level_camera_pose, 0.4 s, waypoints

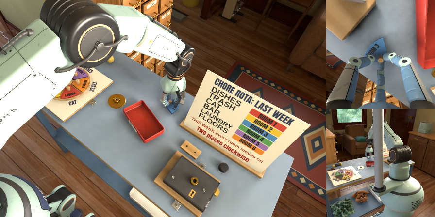R 86 696 514, 0 100 0, -97 0 26, 11, tips 0 -14 147, 12 7 147, -10 6 147. Base. Camera 724, 7 83 56, 100 -8 0
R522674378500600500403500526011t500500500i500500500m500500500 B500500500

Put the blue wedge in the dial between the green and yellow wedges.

R517664379500600500407500537000t500510495i487492492m514492491 B499501500
